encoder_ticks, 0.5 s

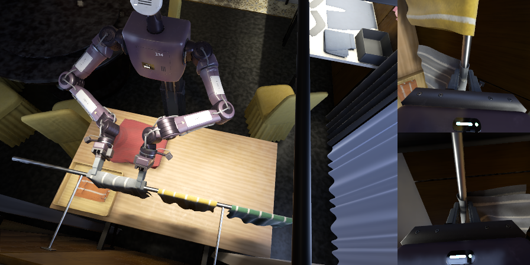R joints 58 38 -79 99 34 -47 -38, 705 -101 1300, 100 6 -4, -4 -1 -100, 20. L joints 71 33 -59 92 -55 -51 20, 709 95 1308, 84 -9 -54, 54 0 84, 20. Torso joints 940. Base. Camera 907 342 2265, -45 -5 -89, -20 98 4
2708,2485,1152,3177,2434,1509,1619,20,2860,2418,1382,3092,1423,1468,2279,20,940,0,0,2048

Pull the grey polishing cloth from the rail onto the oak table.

2708,2484,1155,3173,2428,1511,1623,17,2860,2417,1380,3089,1426,1469,2277,17,940,0,0,2048
